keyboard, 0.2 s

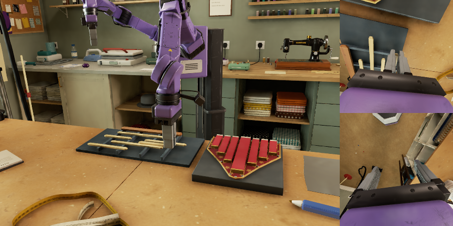R -363 94 1403, 0 100 0, 23 0 -97, 94. L -11 346 776, 0 100 0, -33 0 -95, 11. Camera 408, -1 31 95, 100 3 0

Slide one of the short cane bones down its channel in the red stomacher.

L> d26 w12 q7 x11
